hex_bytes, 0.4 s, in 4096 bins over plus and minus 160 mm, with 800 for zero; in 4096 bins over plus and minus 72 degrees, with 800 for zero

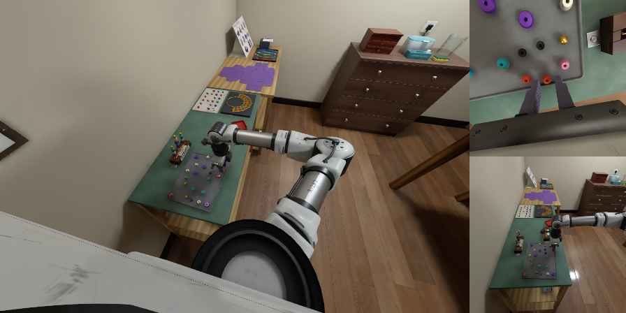R -57 623 424, 0 100 0, 30 0 95, 25. Base. Camera 662, 0 79 62, 100 0 0

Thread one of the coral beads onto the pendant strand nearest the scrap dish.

7FC7F28B4800800800C3E800800800
